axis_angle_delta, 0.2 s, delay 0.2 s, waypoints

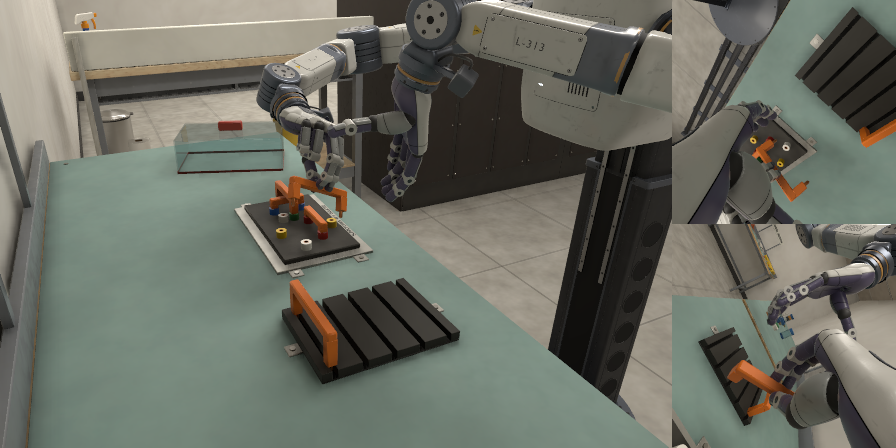R 629 9 149, 28 57 -77, -40 80 44, 7, tips 15 36 123, 24 58 126, 6 58 125, -10 42 56, -22 42 51. L 608 112 207, 74 -31 -59, 65 11 75, 96, tips 15 27 114, 21 -121 114, 4 -122 116, -12 -122 112, -28 -117 93. Base. Camera 922 747 470, -36 -82 -44, -92 40 -1

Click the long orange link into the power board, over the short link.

right position: -1.0 -8.4 -4.5; rotation: -0.73 0.54 -0.41 38.5; gripper: 0.0; thumb: 0.8 4.9 -3.4; index: -0.6 -3.0 -1.6; middle: -0.2 -2.7 -1.7; ring: 0.0 -0.1 0.1; little: 0.0 0.0 0.0
left position: 0.1 0.1 -0.1; gripper: 9.6; thumb: 0.0 0.0 -0.1; index: 0.0 0.0 0.0; middle: 0.0 0.0 0.0; ring: 0.0 0.0 0.0; little: 0.0 -0.1 -0.1
base: 0.0 0.0 0.0
